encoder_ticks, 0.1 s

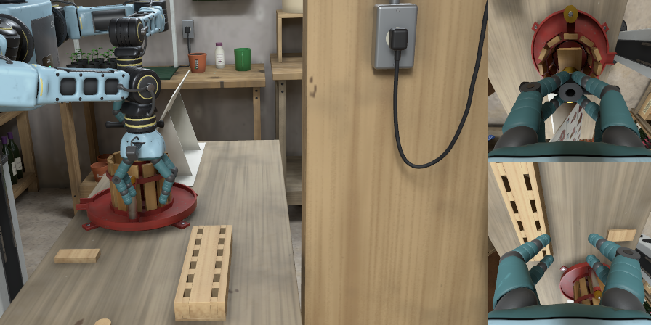R joints 69 87 -81 126 82 -81 -133, 363 -339 170, 0 0 -100, -99 13 0, 53, tips 18 -35 131, 19 34 131, -19 35 131, -19 -34 131. L joints 93 13 -92 115 91 -87 96, 313 -35 235, 0 -1 -100, -100 10 0, 2, tips 19 10 130, 19 -8 131, -19 -12 130, -19 15 131. Torso joints 747. Base. Camera 492 -1395 596, 6 94 -33, 100 -7 -3
2836,3035,1121,3481,2979,1128,536,53,18,-35,131,19,34,131,-19,35,131,-19,-34,131,3101,2199,1003,3357,3088,1053,3142,2,19,10,130,19,-8,131,-19,-12,130,-19,15,131,747,0,0,2048

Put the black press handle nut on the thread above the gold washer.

2836,3035,1121,3481,2978,1129,536,53,18,-35,131,19,34,131,-19,36,131,-19,-34,131,3099,2199,1001,3356,3085,1054,3143,0,18,2,127,20,8,123,-19,3,124,-19,-3,123,747,0,0,2048
